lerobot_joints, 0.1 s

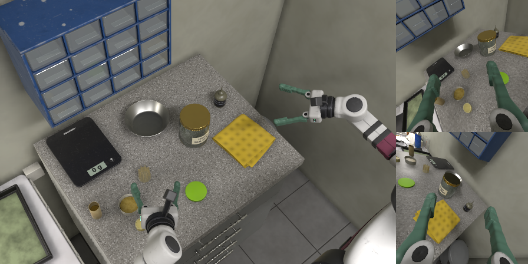R joints 7 31 82 -88 42 -84, 527 -237 223, 76 56 -33, 64 -73 24, 100. L joints 5 29 92 -110 39 -50, 522 218 223, 81 -45 -39, -52 -85 -10, 96. Torso joints 945. Camera 104 469 1268, 40 -36 -84, -61 -79 5
{"right_j1.pos": 6.6, "right_j2.pos": 30.6, "right_j3.pos": 81.5, "right_j4.pos": -87.6, "right_j5.pos": 42.0, "right_j6.pos": -83.9, "right_grip.pos": 100, "left_j1.pos": 4.9, "left_j2.pos": 29.2, "left_j3.pos": 92.3, "left_j4.pos": -110.4, "left_j5.pos": 39.3, "left_j6.pos": -50.2, "left_grip.pos": 96, "t1.pos": 945.0}

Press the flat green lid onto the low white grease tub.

{"right_j1.pos": 6.7, "right_j2.pos": 30.6, "right_j3.pos": 81.3, "right_j4.pos": -87.4, "right_j5.pos": 42.0, "right_j6.pos": -84.1, "right_grip.pos": 100, "left_j1.pos": 10.0, "left_j2.pos": 26.8, "left_j3.pos": 95.0, "left_j4.pos": -122.2, "left_j5.pos": 51.6, "left_j6.pos": -40.5, "left_grip.pos": 93, "t1.pos": 945.0}
